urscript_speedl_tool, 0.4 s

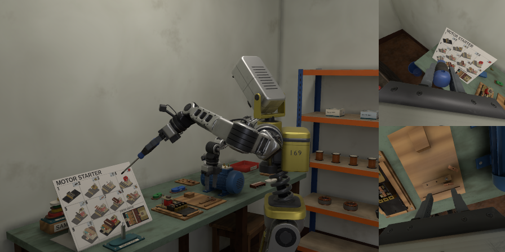R 110 623 2076, -5 100 5, 73 0 68, 45. L -148 293 1510, -78 61 14, 18 0 98, 32. Base. Camera 717, 0 14 99, 100 0 0

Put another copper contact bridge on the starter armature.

speedl(in_tool([-0.008, 0.048, 0.024, 0.01, -0.15, 0.02]), a=5) # right
rq_move(142) # right
speedl(in_tool([0.000, 0.000, 0.000, 0.00, 0.00, 0.00]), a=5) # left
rq_move(202) # left
set_base([0.000, 0.000, 0.000])
